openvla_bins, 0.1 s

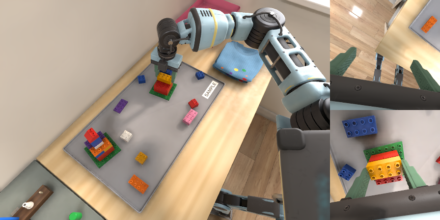R 1 -142 754, -4 50 86, 91 37 -17, 62. L -42 294 297, -4 51 86, 24 -83 50, 110. Base. Camera 1431, 4 -51 -86

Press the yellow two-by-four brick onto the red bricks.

128 129 130 128 128 128 122 128 128 128 128 128 128 255 128 128 128
